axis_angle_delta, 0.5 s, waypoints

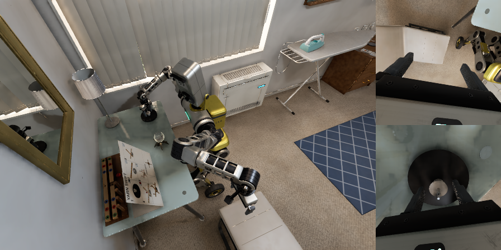R 348 -465 796, 0 0 -100, -78 -62 0, 64. L 75 571 1125, 0 0 -100, 0 -100 0, 110. Base. Camera 325 756 1947, -17 -62 -76, -94 34 -7

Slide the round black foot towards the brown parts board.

right position: 0.0 0.0 -0.8; rotation: 0.33 -0.89 0.31 0.2
left position: 0.0 0.0 0.0
base: 0.0 0.0 0.0
